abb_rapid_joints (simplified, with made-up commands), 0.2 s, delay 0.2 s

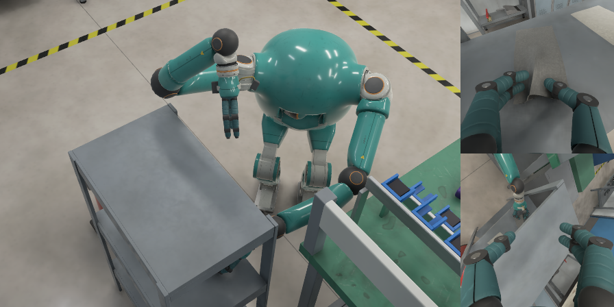R joints 147 73 -41 99 97 -115 53, 526 -192 1042, 52 18 -84, 83 12 54, 71, tips 0 -45 146, 12 44 147, -12 44 147. L joints 108 19 -67 53 -93 28 -123, 687 -219 568, 32 -76 -56, -94 -30 -14, 27, tips 0 19 142, 12 -21 144, -12 -28 145. Torso joints 176. Camera 1505 -39 2152, -62 -10 -78, -17 99 1
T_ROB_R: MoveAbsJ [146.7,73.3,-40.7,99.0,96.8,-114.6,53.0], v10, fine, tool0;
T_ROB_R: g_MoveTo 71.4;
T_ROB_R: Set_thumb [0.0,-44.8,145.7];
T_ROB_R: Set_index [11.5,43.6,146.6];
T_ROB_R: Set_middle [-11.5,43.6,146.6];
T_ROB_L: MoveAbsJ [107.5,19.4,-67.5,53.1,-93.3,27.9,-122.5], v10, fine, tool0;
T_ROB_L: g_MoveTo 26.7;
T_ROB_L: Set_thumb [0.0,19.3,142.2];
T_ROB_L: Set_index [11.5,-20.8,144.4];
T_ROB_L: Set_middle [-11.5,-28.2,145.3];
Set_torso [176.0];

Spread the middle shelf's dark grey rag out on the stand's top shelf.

T_ROB_R: MoveAbsJ [146.7,73.3,-40.8,98.9,96.8,-114.6,52.9], v10, fine, tool0;
T_ROB_R: g_MoveTo 71.9;
T_ROB_R: Set_thumb [0.0,-45.0,145.9];
T_ROB_R: Set_index [11.5,44.3,146.6];
T_ROB_R: Set_middle [-11.5,44.3,146.6];
T_ROB_L: MoveAbsJ [107.6,19.2,-67.3,52.7,-93.1,28.0,-123.0], v10, fine, tool0;
T_ROB_L: g_MoveTo 44.6;
T_ROB_L: Set_thumb [0.0,31.3,144.9];
T_ROB_L: Set_index [11.5,-29.5,146.6];
T_ROB_L: Set_middle [-11.5,-30.9,146.6];
